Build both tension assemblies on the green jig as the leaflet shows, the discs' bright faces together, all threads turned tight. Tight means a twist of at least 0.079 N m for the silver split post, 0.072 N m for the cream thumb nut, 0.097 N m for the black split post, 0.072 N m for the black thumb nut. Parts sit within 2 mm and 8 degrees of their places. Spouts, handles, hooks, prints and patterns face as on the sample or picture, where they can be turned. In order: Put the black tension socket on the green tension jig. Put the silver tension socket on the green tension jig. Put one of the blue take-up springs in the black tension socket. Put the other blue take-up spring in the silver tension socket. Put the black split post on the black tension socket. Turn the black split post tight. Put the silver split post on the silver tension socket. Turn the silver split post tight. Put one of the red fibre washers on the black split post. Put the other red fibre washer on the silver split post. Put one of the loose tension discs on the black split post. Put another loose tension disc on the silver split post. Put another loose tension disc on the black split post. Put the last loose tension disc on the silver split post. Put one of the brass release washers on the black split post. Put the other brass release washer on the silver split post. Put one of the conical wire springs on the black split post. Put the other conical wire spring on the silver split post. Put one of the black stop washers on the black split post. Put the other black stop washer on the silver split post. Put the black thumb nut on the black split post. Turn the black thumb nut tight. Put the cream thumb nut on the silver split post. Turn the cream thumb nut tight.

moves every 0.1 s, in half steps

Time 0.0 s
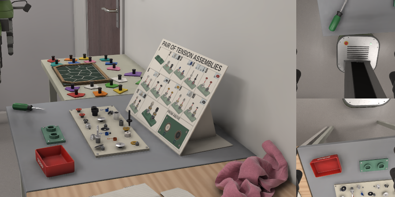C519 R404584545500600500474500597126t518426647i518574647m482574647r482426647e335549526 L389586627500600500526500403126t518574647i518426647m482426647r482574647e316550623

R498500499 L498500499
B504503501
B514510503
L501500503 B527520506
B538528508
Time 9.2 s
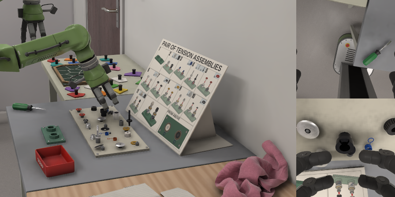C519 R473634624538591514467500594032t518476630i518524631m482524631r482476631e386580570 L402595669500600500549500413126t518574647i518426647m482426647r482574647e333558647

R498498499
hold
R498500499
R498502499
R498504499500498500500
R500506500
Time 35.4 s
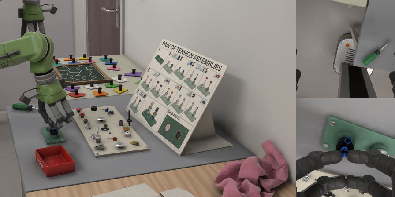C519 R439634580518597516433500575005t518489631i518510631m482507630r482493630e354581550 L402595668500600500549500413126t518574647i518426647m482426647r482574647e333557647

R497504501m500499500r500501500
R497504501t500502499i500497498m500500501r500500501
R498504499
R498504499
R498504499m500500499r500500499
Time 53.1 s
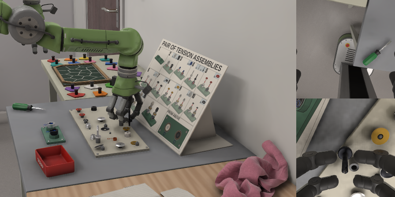C519 R486639604494600504447500415019t518483631i518518630m482517631r482482631e419558574 L402595669499600500549500413126t518574647i518426647m482426647r482574647e333557647

hold
Rt500504500i500497500m500497500r500503500
Rt500506500i500495500m500495500r500505500
Rm500495500r500505500
Rt500504500i500495500m500495500r500505500
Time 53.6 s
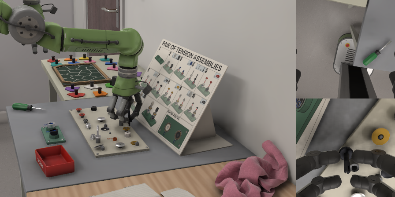C519 R486639604494600504447500415012t518487631i518515631m482513631r482487631e420558574 L402595669500600500549500413126t518574647i518426647m482426647r482574647e333557647

Rt500498500i500500499m500495500r500505500
Ri500500499m500495500r500505500
Rm500495500r500505500
Rm500495500r500505500
Rt500502499i500497499m500498499r500502499
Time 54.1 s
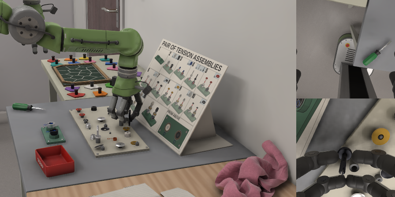C519 R486639604494600504447500415014t518485631i518515630m482507631r482493631e420558574 L402595669499600500549500413126t518574647i518426647m482426647r482574647e333557647

Rt500505498i500494498m500496497r500504497
Rt500506498i500493497m500495496r500505496
Rt500505498
Rt500505498i500492497m500495497r500505497
Rt500506497i500491496m500494497r500506497
Rr500507496
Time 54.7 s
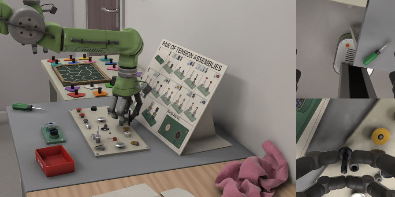C519 R486639604494600504447500415012t518486631i518514631m482506630r482494630e420558574 L402595669500600500549500413126t518574647i518426647m482426647r482574647e333557647

R498496499t500507496i500490495m500493496
R497492498
R494482499
R489476495
R474472489
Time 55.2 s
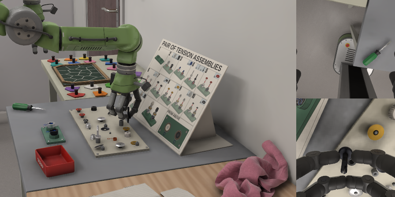C519 R485636604494600504447500415012t518486631i518515631m482506630r482494630e418559574 L402595669499600500549500413126t518574647i518426647m482426647r482574647e333557647

R456474480
R436480470500502500500
R420486463
R407492457499502502500
R399498454499502502500
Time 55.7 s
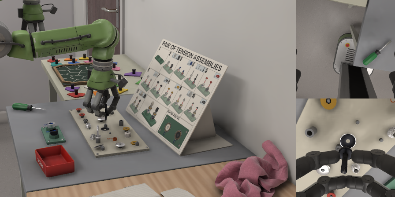C519 R466631595495600504445501416012t518486631i518515631m482506630r482494630e399567566 L402595668499600500549500413126t518574647i518426647m482426647r482574647e333557647

R396502452499502502500
R396502452499502502500
R399500454499502502500
R402500457499504502500
R416500460
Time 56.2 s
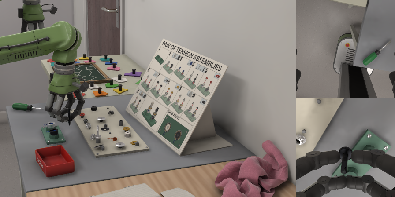C519 R440631583496600504443501418012t518486631i518515631m482506630r482494630e372572556 L402595669499600500549500413126t518574647i518426647m482426647r482574647e333557647

R433502468
R454502479
R470502488
R487500494
R495500497499500502500
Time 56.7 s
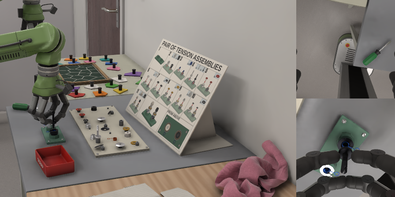C519 R432632579495600504443501418012t518486631i518515631m482506630r482494630e362572552 L402595669499600500549500413126t518574647i518426647m482426647r482574647e333557647

hold
hold
R500502500
R500504500
R500504500
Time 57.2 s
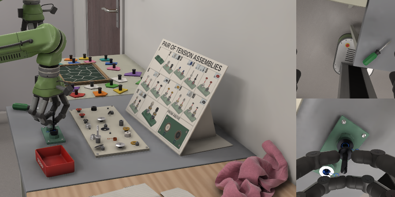C519 R432632579494600504443500418012t518486631i518515631m482506630r482494630e362572553 L402595669500600500549500413126t518574647i518426647m482426647r482574647e333557647

hold
R498504499
R498504499
R498506499
R498506499
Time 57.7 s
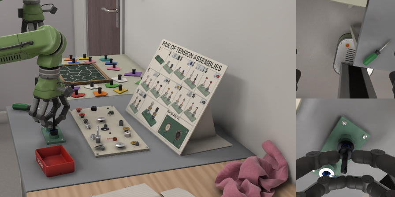C519 R432634579494600504443500418012t518486631i518515631m482506630r482494630e362572553 L402595669500600500549500413126t518574647i518426647m482426647r482574647e333557647

R497506501
R497504501
R498506499
R498510499
R498510499
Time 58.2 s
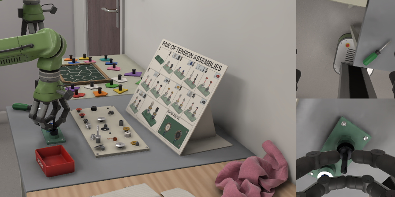C519 R432636579494600504443500418012t518486631i518514631m482506630r482494630e362573553 L402595669500600500549500413126t518574647i518426647m482426647r482574647e333557647

hold
R498502499
hold
hold
R499500502500512500500i500489494m500492495r500508495
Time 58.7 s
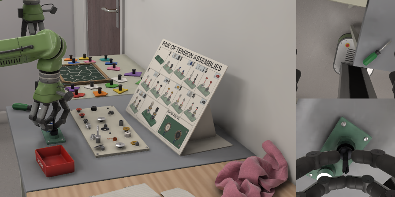C519 R432636579494600504443500418012t518486631i518515631m482506630r482494630e362573553 L402595669500600500549500413126t518574647i518426647m482426647r482574647e333557647

R501500503500528500500t500508496i500488494m500491495
R504500505500554500500r500509495
R507500507500576500500i500488493
R510500506500594500500
R513500506500602500500
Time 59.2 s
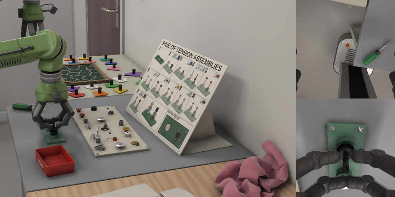C519 R434636581498600506406500467012t518487631i518515631m482506630r482494630e362576553 L402595669500600500549500413126t518574647i518426647m482426647r482574647e333557647

R512500503500606500500
R514500499500608500500
R514500497500608500500
R513500494500608500500
R511500490500608500500
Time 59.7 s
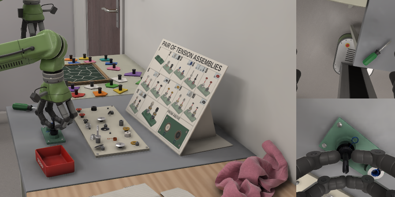C519 R438636580504600505419500559012t518487631i518515631m482506630r482494630e363579553 L402595668499600500549500413126t518574647i518426647m482426647r482574647e333557647

R509500489500608500500
R507500488500608500500
R504500486500608500500
R502500485500608500500
R498500485500608500500
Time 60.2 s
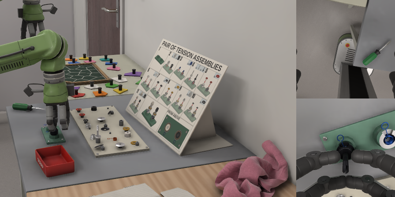C519 R440636576506600500503500600012t518487631i518515631m482506630r482494630e363582553 L402595668500600500549500413126t518574647i518426647m482426647r482574647e333557647

R495500485500608500500
R492500486500608500500
R489500487500608500500
R487502490500608500500
R486500492500608500500
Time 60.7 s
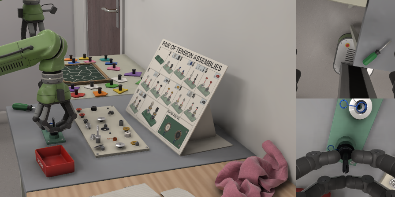C519 R438637573503600495584500554012t518487631i518515631m482506630r482494630e363584553 L402595668500600500549500413126t518574647i518426647m482426647r482574647e333557647

R485500493500606500500
R486502496500600500500e498500499
R487502499500590500500
R490500501500566500500
R494500501498542499500
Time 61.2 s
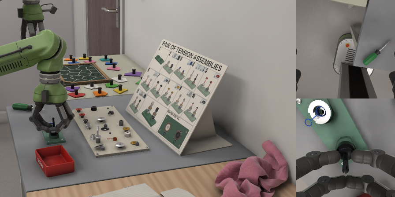C519 R435637572499600494598500481012t518487631i518515631m482506630r482494630e363584553 L402595669500600500549500413126t518574647i518426647m482426647r482574647e333557647

R497500501498520499500
R500502500500506500500
R500502500
hold
R500500500500500500500
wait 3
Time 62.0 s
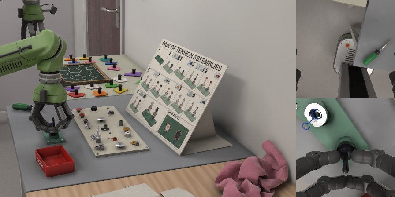C519 R434637572498600494597500475012t518487631i518515631m482506630r482494630e363584553 L402595668500600500549500413126t518574647i518426647m482426647r482574647e333557647

R500500500500496500500t500506497i500489494m500492496r500508496
R502500501500492500500t500503498i500495497m500497498r500503498
R503502499498484499500t500499500i500501500m500501500r500499500
R504502500498470499500m500502500r500498500
R509500501500442500500t500498500i500503500m500502500r500498500
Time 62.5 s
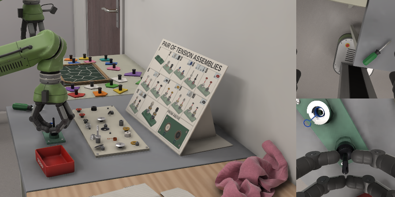C519 R435637572499600494599500487013t518486631i518515631m482507630r482493630e363584553 L402595668500600500549500413126t518574647i518426647m482426647r482574647e333557647

R512500500500416500500t500497500i500503500m500502499r500498499
R513500501500400500500t500495500i500505500m500505500r500495500
R513500506500392500500t500495500i500503500m500509500r500491500
R511498509501388498500t500499500i500501500m500508501r500492501
R509498512501386498500t500501500i500498500
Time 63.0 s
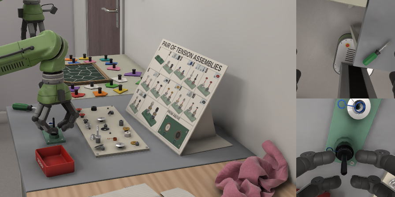C519 R439637574504600495572500569023t518480631i518519631m482515630r482485630e363583553 L402595669499600500549500413126t518574647i518426647m482426647r482574647e333557647

R508498514501386498500
R504500517500386500500t500501500
R500500516500386500500m500501500
R497500517500386500500
R495498516501386498500
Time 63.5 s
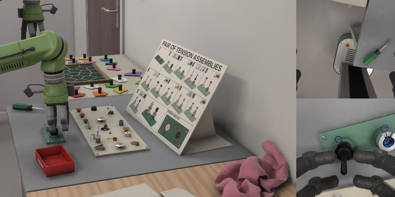C519 R440637578506600502478500598019t518482631i518517631m482517630r482483630e363582553 L402595669499600500549500413126t518574647i518426647m482426647r482574647e333557647

R492498514501388498500
R487498511500388500500
R485498509500386500500
R483498508500386500500
R481500505501386498500
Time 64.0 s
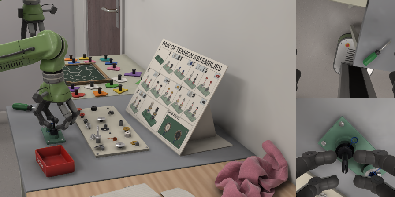C519 R437637581502600506405500532019t518482631i518517631m482518630r482483630e363579553 L402595669499600500549500413126t518574647i518426647m482426647r482574647e333557647

R481500500501388498500
R482500496500386500500
R484498492500386500500
R485498491500386500500
R486498489500386500500
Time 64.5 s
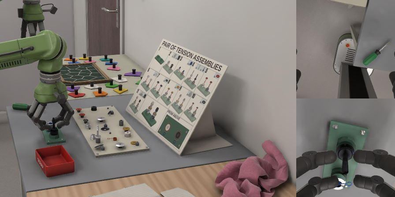C519 R433637580496600505423500436019t518482631i518517631m482518630r482483630e362576553 L402595669499600500549500413126t518574647i518426647m482426647r482574647e333557647

R488500485500388500500
R493500484501394498500
R495500485500404500500
R497498489500428500500
R497498493500454500500
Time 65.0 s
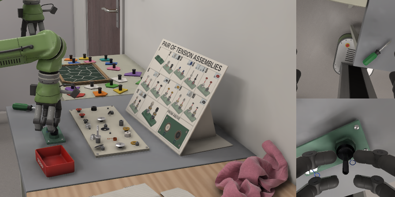C519 R431637577493600500496500400019t518482631i518517631m482518630r482483630e362573553 L402595669500600500549500413126t518574647i518426647m482426647r482574647e333557647

R499500497500478500500e500486500 Le500502500
R498500499500492500500
R498500499
hold
Rt500503500i500497500m500497500r500503500
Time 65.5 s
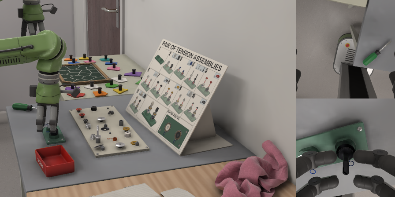C519 R431637576493600499511500401019t518482631i518517631m482518630r482483630e362571553 L402595669500600500549500413126t518574647i518426647m482426647r482574647e333557647

Rt500505500i500495500m500495500r500505500
R498498499500502500500t500505500i500495500
R498498499500504500500t500504500i500495500m500495500r500505500
Rt500499499i500500499m500495500r500505500
R498500499500504500500i500500499m500495500r500505500
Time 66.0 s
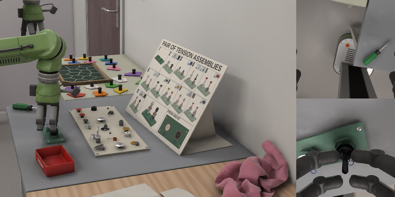C519 R431636576493600499509500400013t518486632i518514632m482511631r482489631e362571553 L402595669500600500549500413126t518574647i518426647m482426647r482574647e333557647

R498500499500504500500m500495500r500505500
R499500502500506500500m500495500r500505500
R499500502500510500500t500502500i500497499m500499499r500501499
R498500503500520500500t500505499i500493497m500495497r500505497
R498498503500532500500t500505498m500496497r500504497
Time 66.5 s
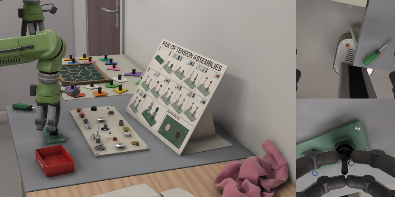C519 R431637576493600500502500400013t518485630i518514631m482507631r482493631e362572553 L402595668500600500549500413126t518574647i518426647m482426647r482574647e333557647

R500500507500556500500
R503500511500580500500i500493497m500496498r500504498
R506500513500600500500t500505497i500492496m500495497r500505497
R508500514500608500500t500506497i500491496m500494497r500506497
R512500512500612500500
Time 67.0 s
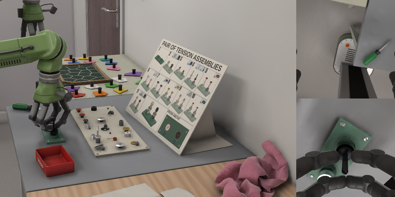C519 R432637579494600504441500420012t518486631i518514631m482506630r482494630e362575553 L402595669500600500549500413126t518574647i518426647m482426647r482574647e333557647

R513500510500612500500t500507497i500489495m500493496r500507496
R515500507500614500500
R515500502500612500500t500508496i500487493m500491495r500509495
R514500499500612500500
R517500496500614500500
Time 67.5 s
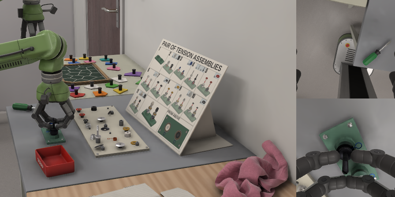C519 R436637581501600507402500518012t518486631i518514631m482506630r482494630e363579553 L402595669500600500549500413126t518574647i518426647m482426647r482574647e333557647

R514500492500614500500
R513500489500612500500
R510500487500612500500
R508500486500612500500
R505500484500612500500
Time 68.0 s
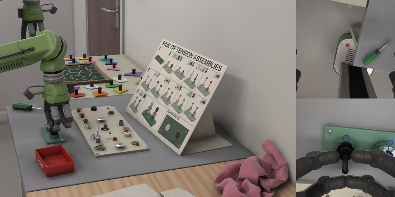C519 R440637578506600503463500593012t518486631i518514631m482506630r482494630e363581553 L402595669500600500549500413126t518574647i518426647m482426647r482574647e333557647

R500500484500614500500
R499500483500614500500
R496500483500612500500
R492500486500612500500
R489500487500612500500
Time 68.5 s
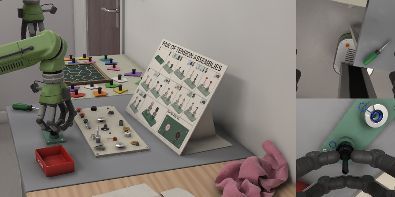C519 R439637574506600497551500586012t518486631i518514631m482506630r482494630e363583553 L402595669500600500549500413126t518574647i518426647m482426647r482574647e333557647

R487500490500614500500
R485500493500612500500
R484500495500604500500
R485500498500594500500
R488500500500572500500
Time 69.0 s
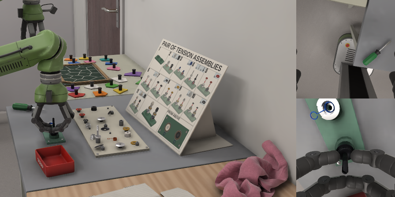C519 R436637572501600494600500505012t518486631i518514631m482506630r482494630e363585553 L402595668500600500549500413126t518574647i518426647m482426647r482574647e333557647

R493500500500546500500
R496500500500522500500
hold
hold
R500500500500498500500t500506496i500490495m500493496r500507496
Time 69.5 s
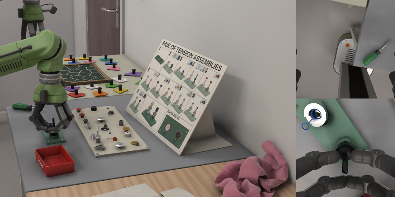C519 R434637572499600494597500476012t518486631i518514631m482506630r482494630e363585553 L402595669500600500549500413126t518574647i518426647m482426647r482574647e333557647

R501500498500494500500t500502499i500497499m500498499r500502499
R501500498500484500500t500499500i500501500m500501500r500499500
R503500499500470500500i500502500
R507500500500442500500t500498500i500503500m500502500r500498500
R512500500500418500500t500497500i500503500m500502500r500498500
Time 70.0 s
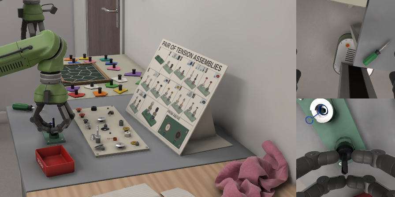C519 R436637572500600494600500500014t518485631i518515631m482508630r482493630e363585553 L402595669499600500549500413126t518574647i518426647m482426647r482574647e333557647

R514500504500400500500t500494500i500505500m500507500r500493500
R513498506501390498500t500498499i500503499m500509500r500491500
R511498509501386498500i500500499
R510498511500388500500
R508500514498388499500t500501500
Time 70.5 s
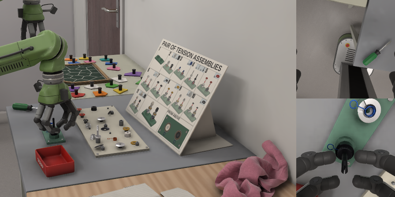C519 R439637574505600497557500582021t518482630i518518631m482517630r482484630e363583553 L402595669500600500549500413126t518574647i518426647m482426647r482574647e333557647

R504498517499386497500
R500498516501386498500r500499500
R497498517500386500500
R493500515500386500500
R491498515500386500500
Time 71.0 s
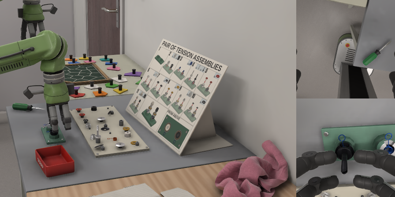C519 R440637578506600502468500595020t518482631i518518631m482517630r482483630e363582553 L402595669499600500549500413126t518574647i518426647m482426647r482574647e333557647

R488500512500388500500
R485500509500386500500
R482498506501386498500
R481498505501388498500
R481498500500386500500
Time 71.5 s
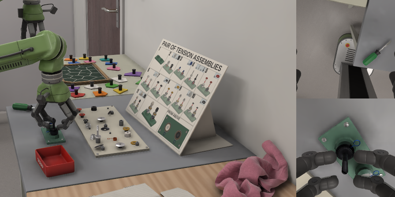C519 R436637581501600507401500512019t518482631i518518631m482517630r482483630e362580553 L402595669499600500549500413126t518574647i518426647m482426647r482574647e333557647

R483500497500386500500
R483500494500386500500
R485498491500388500500
R486498489500386500500
R488498485501386498500
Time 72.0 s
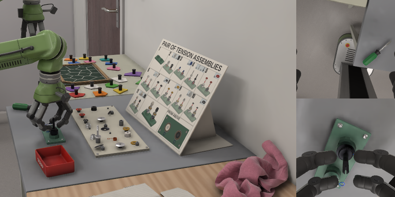C519 R432637580495600505430500428019t518482631i518518631m482517630r482483630e362577553 L402595669499600500549500413126t518574647i518426647m482426647r482574647e333557647

R491500485501392498500
R495500485500404500500
R497500489500428500500
R498500492500454500500
R499500494500478500500
